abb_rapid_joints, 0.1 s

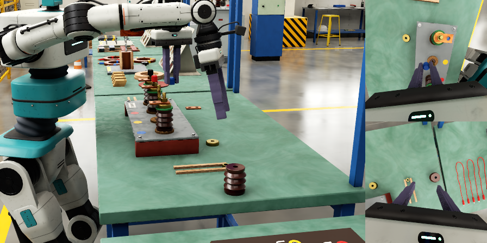R joints 110 29 -111 49 -75 81 18, 666 -320 203, 23 -4 -97, -2 -100 3, 74. L joints 105 13 -88 82 -76 98 14, 464 21 209, 0 1 -100, -83 -56 0, 21. Torso joints 369. Base. Camera 761 -1531 532, -16 95 -28, 99 17 0
T_ROB_R: MoveAbsJ [109.8,29.3,-111.5,48.5,-75.5,81.1,17.5], vmax, fine, tool0;
T_ROB_R: g_MoveTo 73.6;
T_ROB_L: MoveAbsJ [104.9,13.0,-87.6,81.8,-76.3,98.1,14.1], vmax, fine, tool0;
T_ROB_L: g_MoveTo 20.9;
Set_torso [369.1];
Set_base [0.0,0.0,0.0];

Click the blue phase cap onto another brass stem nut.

T_ROB_R: MoveAbsJ [103.6,27.4,-111.2,37.5,-75.7,76.4,14.1], vmax, fine, tool0;
T_ROB_L: MoveAbsJ [106.9,5.3,-88.4,75.9,-74.4,97.1,21.9], vmax, fine, tool0;
T_ROB_L: g_MoveTo 0.1;
Set_torso [368.2];
Set_base [-0.2,0.0,0.0];
